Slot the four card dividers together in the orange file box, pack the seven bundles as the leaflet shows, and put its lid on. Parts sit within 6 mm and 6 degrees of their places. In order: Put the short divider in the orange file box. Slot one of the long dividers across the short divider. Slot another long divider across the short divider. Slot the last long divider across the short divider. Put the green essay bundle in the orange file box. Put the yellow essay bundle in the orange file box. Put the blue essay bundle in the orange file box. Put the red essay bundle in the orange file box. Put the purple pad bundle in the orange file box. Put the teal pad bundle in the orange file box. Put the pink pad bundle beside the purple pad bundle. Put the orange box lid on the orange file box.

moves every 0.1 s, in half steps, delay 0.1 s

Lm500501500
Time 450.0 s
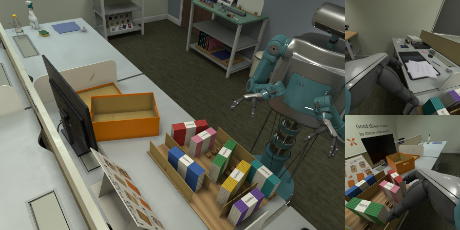C540 R613709513456566439420503560096t515488623i521606624m504606625e652716589 L685702448441566453436497577096t515512623i521394624m504394625e752716495

R495496493500498500500 Lt500494501i500506501m500506500
R484488483501494502500 Lt500489501i500511501m500512500
R467476462503486501500 Lt500489501i500512501m500512500
R449466439505478502500e446494449 Lt500488500i500512500m500512500
R435452425506470504500e428486441 Lt500488500i500511500m500512500
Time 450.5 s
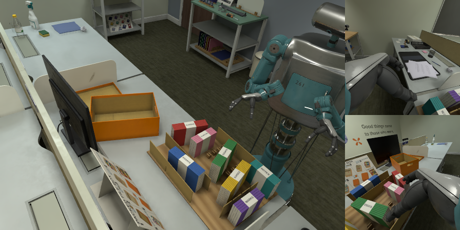C540 R608706507460566437416502554096t515488623i521606624m504606625e649716585 L685702448441566453436497576080t515501624i521406626m504406625e752716495

R431440422505464507500e418478443 Lt500488500i500511500m500512500
R434430430505458507500e416472453 Lt500487500i500511500m500512500
R441422442506454508500e414464464 Lt500489500i500511500m500512500
R456418462506450510500e420460483 Lt500490500i500512500m500512500
R474416485505450511500e427460502 Lt500491500i500513500m500512500
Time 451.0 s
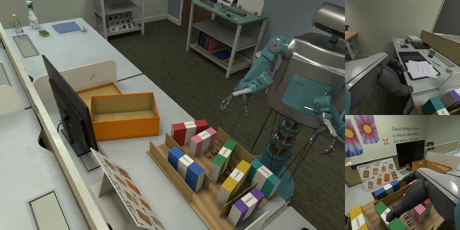C540 R592689489481569430402494521096t515488623i521606624m504606625e628709571 L685702448442566453436497577044t515483624i521424626m504424625e752716495

R491426504502456510500 Lt500491500i500511500m500511500
R501442513501466508500 Lt500490500i500506500m500505500
R503466512502478504500 Lt500497499i500504499m500502499
R502486506501490502500 Lt501486496i500511497m500506498
Lt500498500i500501500m500501500
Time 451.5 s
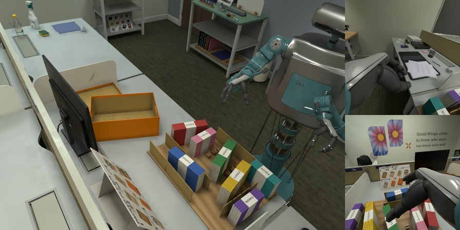C540 R591674489499570428401488490096t515488623i521606624m504606625e614701572 L685702448441566453436497577021t515472624i521437625m504435625e752716496

Lt500492498i500505498m500502499
Lt499504502i500495501m500498501
hold
B501500500
B508498497
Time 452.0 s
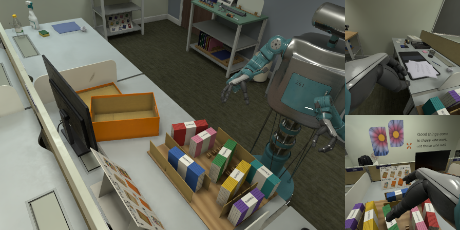C540 R591674489499570428401487489096t515488623i521606624m504606625e614701572 L685702448442566453436497577016t515469624i521438625m504437625e752716495

B520496493
B534493489
R494504496 B545491486
B553489483
B557488481
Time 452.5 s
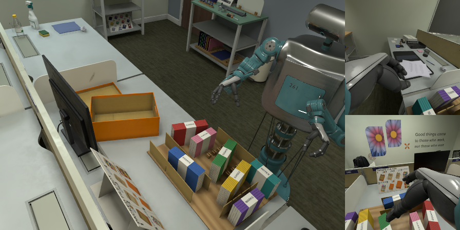C540 R573674483496570428401487494096t515488623i521606624m504606625e599701564 L664702437439566456439497579018t515470624i521437625m504437625e733716481

B559488481
B557488482
B551489483
B543491486
B532494490
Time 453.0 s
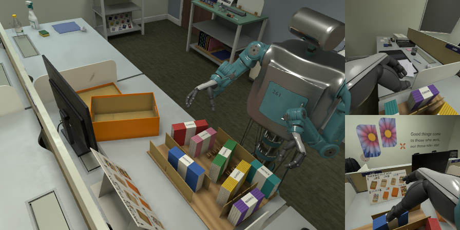C540 R546674474491570429401488500096t515488623i521606624m504606625e580701555 L634702423437567460444497583018t515470624i521437625m504437625e709716464

B519496494
B507498497
hold
hold
hold
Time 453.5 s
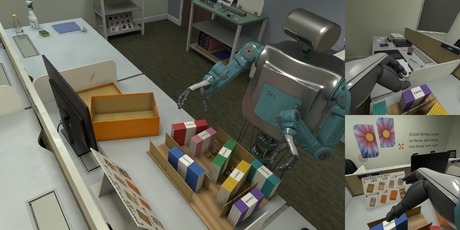C540 R540674473490570429401487502096t515488623i521606624m504606625e572701552 L627702420436566461446497584018t515470624i521437625m504437625e699716458

hold
hold
hold
R500500500
hold
hold
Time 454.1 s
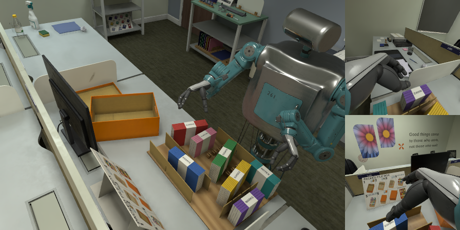C540 R539674472490570429401487502096t515488623i521606624m504606625e573701552 L627702420436566461446497584018t515470624i521437625m504437625e699716458

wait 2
L494496496496502502500
L488488492491504504500
L481480486483506505500
L472472484476510505500
L464462480471514508500e502496473
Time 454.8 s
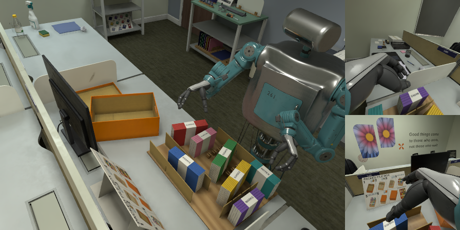C540 R539674472490570429401488502096t515488623i521606624m504606625e573701552 L624699418434562458448502585018t515470624i521437625m504437625e699716456

L457454481465518510500e505496470
L452448483457522511500e506494461
L446442490453526511500e506490452
L440438497448530511500e506486448
L437438509446534510500e508482445
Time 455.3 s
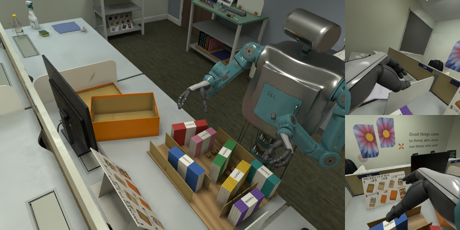C540 R539674472490570429401488502096t515488623i521606624m504606625e572701552 L612686413422541453462529588018t515470624i521437625m504437625e700714446

L436442522442540507500e508480440
L434448534439544504500e511474437
L437460546437548500500e510470435
L440474555438552496500e509466433
L446490563440554490500e507464434
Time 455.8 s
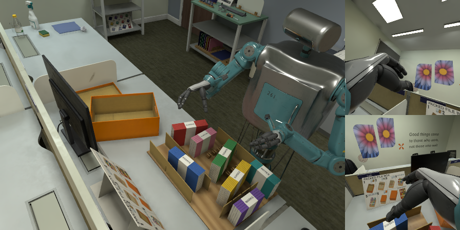C540 R539674472490570429401487502096t515488623i521606624m504606625e573701552 L594670420406515470490572569018t515470624i521437625m504437625e701708431

L452504567442556485500e504458438
L462520570445558482500e503454438
L475532565447558476500e502452441
L487542557450558473500
L498546548453556470500
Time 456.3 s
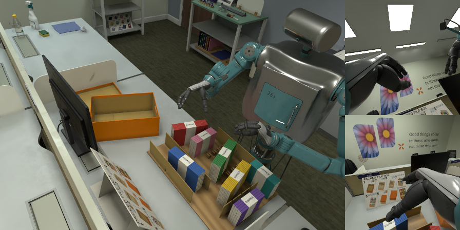C540 R539674472490570429401487502096t515488623i521606624m504606625e573701552 L582672440404524511526595518018t515470624i521437625m504437625e701698415

L511550537456552466500
L523552523457548464500
L532552510459544463500
L541550494462540460500
L546548481465534458500
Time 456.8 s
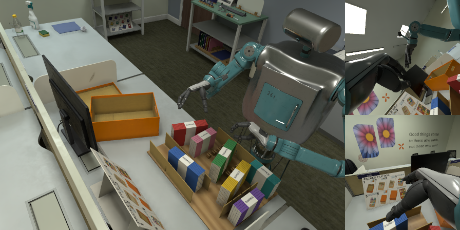C540 R539674472490570429401487502096t515488623i521606624m504606625e573701552 L588689449431564534550576458018t515470624i521437625m504437625e700682401

L551542470466528460500
L554536463469524461500
L555530456471520462500
L554522454474518463500
L553516454477514466500e502472488
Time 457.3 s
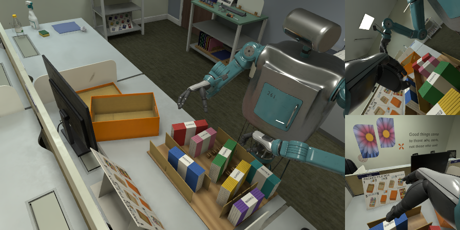C540 R539674472490570429401487502096t515488623i521606624m504606625e573701552 L603700439466591523558539429018t515470624i521437625m504437625e701669395

L549510456480510472500
L543506458483508475500
L537504465486506477500
L528500473489504483500
L520500481490502487500
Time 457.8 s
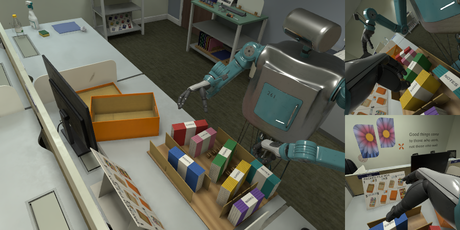C540 R539674472490570429401488502096t515488623i521606624m504606625e573701552 L616703428491599509558513420018t515470624i521437625m504437625e702664393

L512500488494502492500
L506500493
hold
hold
hold
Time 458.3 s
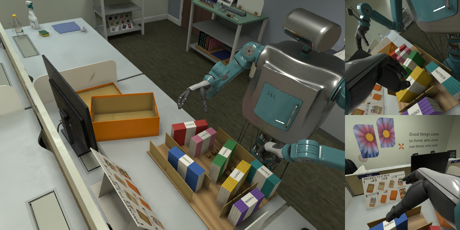C540 R539674472490570429401488502096t515488623i521606624m504606625e573701552 L618703426496600506558507419018t515470624i521437625m504437625e702663392

R500506500e507512491 L499506503e498516501
R499520498e519534477 L498518501e495542504
R499536498e524554469 L500534500e496564506
R497548499e528564469 L499548498e496574506
R500556500e532566474 L500558500e496576506
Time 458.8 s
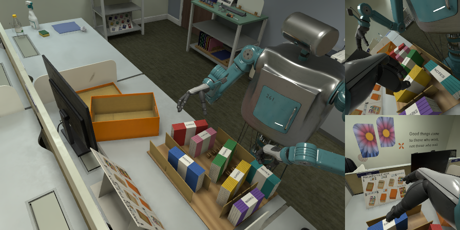C540 R539681472490570429401488502096t515488623i521606624m504606625e578711547 L618710426496600506558507419018t515470624i521437625m504437625e701675394

R500552500500500500500e525560477 L500552500e495568504
R500544500e514554477 L500542500499500498500e496558500
R500542500e513552475 L500542500e496556500
R500542500e515552474 L500542500e496558500
R500540500e514550471 L500540500e496558500
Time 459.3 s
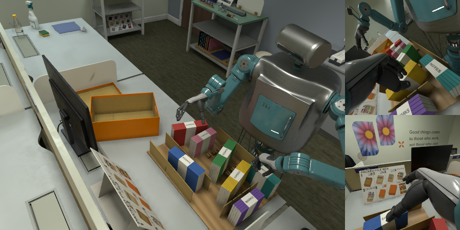C540 R539694472490570429401488501096t515488623i521606624m504606625e583727541 L618723426497600506558507419018t515470624i521437625m504437625e700692394

R500532500e509546464 L500532500e495556498
R501520502e507536460 L500520500e495546498
Re509518470 L501506502501500502500e498524501
R502498499 L501500502
hold
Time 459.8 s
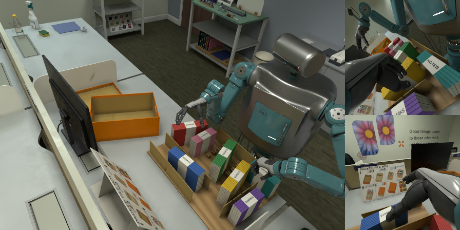C540 R539698472490570429401488501096t515488623i521606624m504606625e585734533 L618727426496600506558508419018t515470624i521437625m504437625e699701394

hold
hold
L500512500
L500524500
L498540501
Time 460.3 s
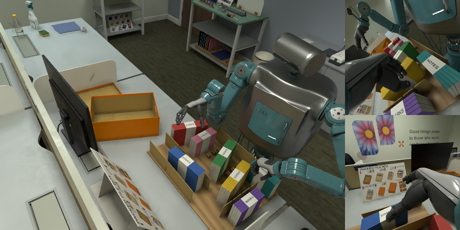C540 R539698472490570429401488501096t515488623i521606624m504606625e585734533 L618729426496600506558508419018t515470624i521437625m504437625e699701394

L498554501499500498500
L500560500
L501556502
L499546503
L499536503
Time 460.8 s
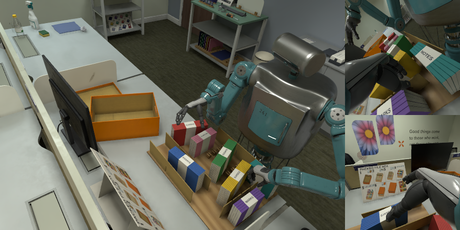C540 R539698472490570429401488501096t515488623i521606624m504606625e585734533 L618743426496600506558507419018t515470624i521437625m504437625e701707397

L498530501498500501500
L499526503t500497500i500501500m500503500
L499524503t500496499m500501500
L500520500t501492498i500503499m500502499
L500512500t500499500i500500501m499500500
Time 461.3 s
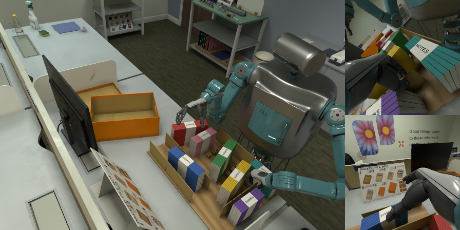C540 R539698472490570429401488501096t515488623i521606624m504606625e585734533 L618750427496600505558507419014t515467624i521438625m504438625e701709399

Lt500497500i500501500m500501500
Lt500495499i500503499m500502500
Lt500499500i500504500m500504500
Lt500498501m500504501
Li500502501m500504500
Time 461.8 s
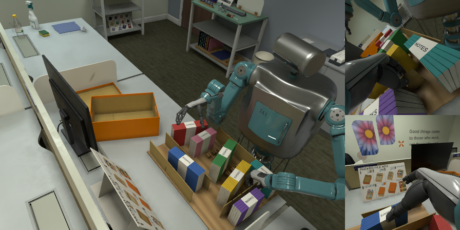C540 R539698472490570429401488501096t515488623i521606624m504606625e585734533 L618751427496600505558507419006t515462623i521441625m504441625e701709399

Lt500498501i500505500m500505500
Lt500495500i500505500m500506500
Li500506500
Lt500496499i500501499m500501499
Lt501492497i500504498m500501498
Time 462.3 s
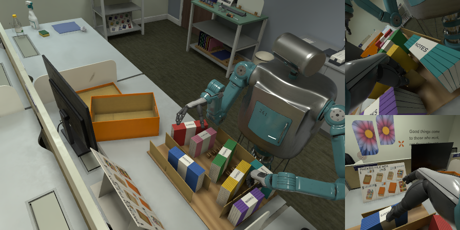C540 R539698472490570429401488501096t515488623i521606624m504606625e585734533 L618751427496600505558507419000t515461625i521446626m504446626e701709399

Lt501487495i499506497m501503497
Lt501487495i499507497
Li499508497m501505498
Lm500505498
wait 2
L500488500
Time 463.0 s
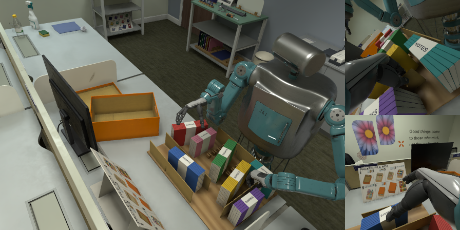C540 R539698472490570429401488501096t515488623i521606624m504606625e585734533 L618751427496600505558506419000t515460624i521446625m504446625e701709399

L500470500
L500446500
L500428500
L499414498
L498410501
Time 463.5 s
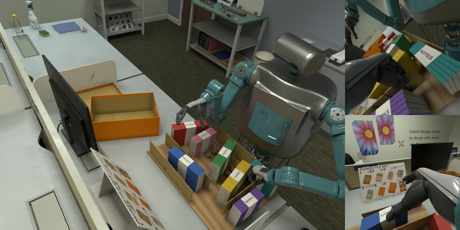C540 R539698472490570429401488501096t515488623i521606624m504606625e585734533 L618740427496600505558506419000t515460624i521446625m504446625e700706397

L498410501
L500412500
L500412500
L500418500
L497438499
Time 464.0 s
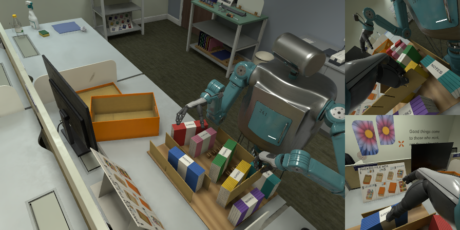C540 R539698472490570429401488501096t515488623i521606624m504606625e585734533 L618714427496600505558506418000t515459624i521446625m504446625e694696391

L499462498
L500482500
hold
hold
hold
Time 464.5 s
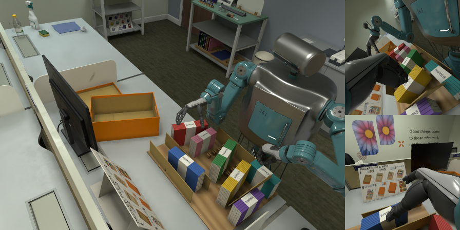C540 R539698472490570429401488501096t515488623i521606624m504606625e585734533 L618707427496600505558506418000t515456623i521447625m504449624e692693390

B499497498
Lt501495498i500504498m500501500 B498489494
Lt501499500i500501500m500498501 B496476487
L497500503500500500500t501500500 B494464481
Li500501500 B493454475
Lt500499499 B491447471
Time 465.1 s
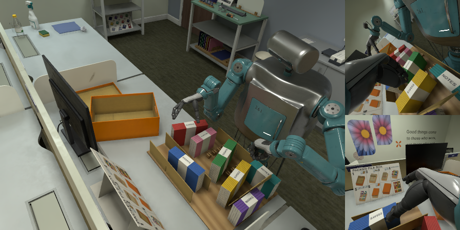C540 R533698485488570430401488505096t515488623i521606624m504606625e581734544 L609707436496600506554507416000t515457624i521446625m504448625e682693398

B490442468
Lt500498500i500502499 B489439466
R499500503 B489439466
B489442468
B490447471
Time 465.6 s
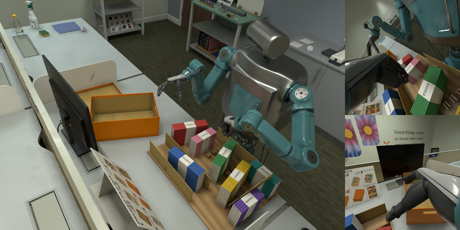C540 R512698531479570431402488517096t515488623i521606624m504606625e568734583 L582707473497600506544507410000t515458624i521447625m504447625e650693425

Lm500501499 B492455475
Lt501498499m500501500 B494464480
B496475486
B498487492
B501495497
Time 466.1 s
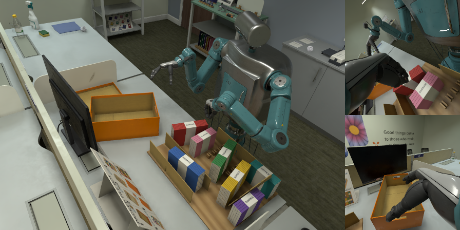C540 R501698566473570433404488526096t515488623i521606624m504606625e561734613 L566707502498600506535506407000t515457624i521447625m504447625e629693448

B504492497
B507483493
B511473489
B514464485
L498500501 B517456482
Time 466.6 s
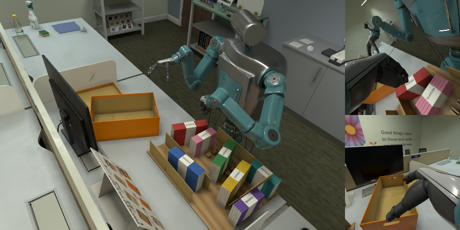C540 R494698575471570435405488529096t515488623i521606624m504606625e553734623 L556707510498600506533507406000t515457624i521447625m504448625e615693456

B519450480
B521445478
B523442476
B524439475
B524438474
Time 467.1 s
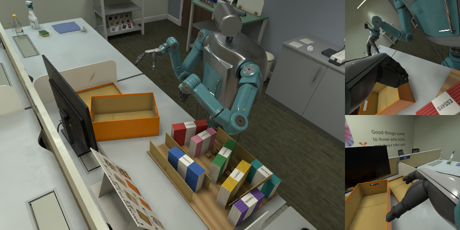C540 R473698605466570437408488536096t515488623i521606624m504606625e537734646 L530707534498600507525507404000t515457624i521447625m504448625e588693475

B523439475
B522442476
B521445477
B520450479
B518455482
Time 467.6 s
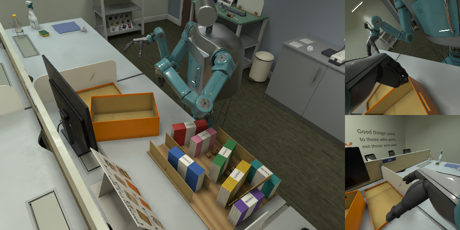C540 R450698644460570440411488545096t515488623i521606624m504606625e518734679 L500707569499600507516507402000t515457624i521447625m504448625e551693504

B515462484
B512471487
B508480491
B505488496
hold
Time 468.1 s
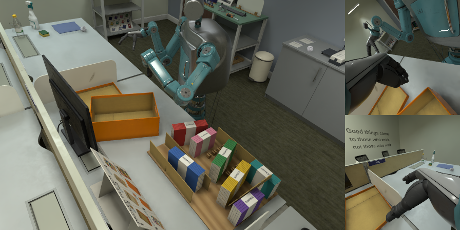C540 R437698669457570443414488550096t515488623i521606624m504606625e507734700 L483707591499600507510507401000t515457624i521447625m504448625e531693523

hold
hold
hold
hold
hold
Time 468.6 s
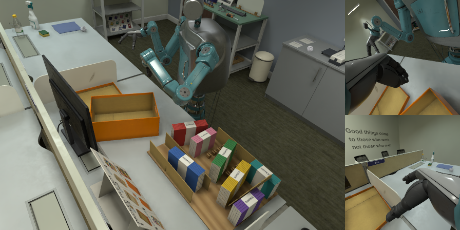C540 R437698669457570443414488550096t515488623i521606624m504606625e507734700 L483707591499600507510507401000t515457624i521447625m504448625e531693523

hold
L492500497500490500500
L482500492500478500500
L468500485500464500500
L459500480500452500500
